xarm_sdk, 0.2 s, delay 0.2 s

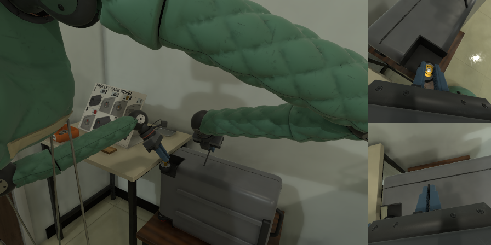R 611 -406 124, 64 -10 -77, -15 -99 0, 4. L 572 -217 55, 10 -61 -78, -98 -18 1, 18. Base. Camera -261 -534 559, 90 27 -35, 31 -95 7
right.set_servo_cartesian([611.4, -405.9, 123.8, -179.8, -40.1, -8.9])
right.set_gripper_position(34)
left.set_servo_cartesian([572.0, -216.8, 54.8, 179.4, -38.4, -79.5])
left.set_gripper_position(137)
base.move(0.0, 0.0, 0.0)

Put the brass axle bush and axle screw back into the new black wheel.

right.set_servo_cartesian([611.3, -405.9, 124.0, -179.8, -40.0, -8.9])
right.set_gripper_position(3)
left.set_servo_cartesian([571.8, -217.1, 42.7, 179.2, -38.5, -79.4])
left.set_gripper_position(0)
